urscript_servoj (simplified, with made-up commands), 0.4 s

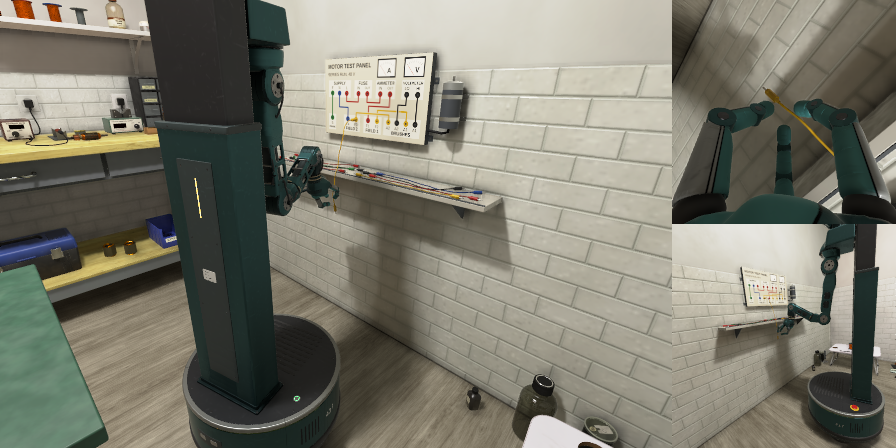R joints -5 1 120 -2 -111 5, 494 21 697, 77 -2 -64, 64 0 77, 28, tips 0 -22 153, 19 11 153, -19 11 152. Torso joints 501. Base. Camera -708 -665 1133, 82 44 -37, 48 -88 1
servoj([-0.0865, 0.0152, 2.0965, -0.0269, -1.9331, 0.0875])
rq_move(206)
set_thumb([0.000, -0.022, 0.153])
set_index([0.019, 0.011, 0.153])
set_middle([-0.019, 0.011, 0.152])
set_torso([0.501])
set_base([0.000, 0.000, 0.0000])

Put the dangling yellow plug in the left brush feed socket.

servoj([-0.1208, -0.0232, 1.9507, -0.1199, -1.6559, 0.0887])
rq_move(229)
set_thumb([0.000, -0.018, 0.151])
set_index([0.014, 0.008, 0.151])
set_middle([-0.014, 0.008, 0.150])
set_base([0.000, 0.000, -0.0001])
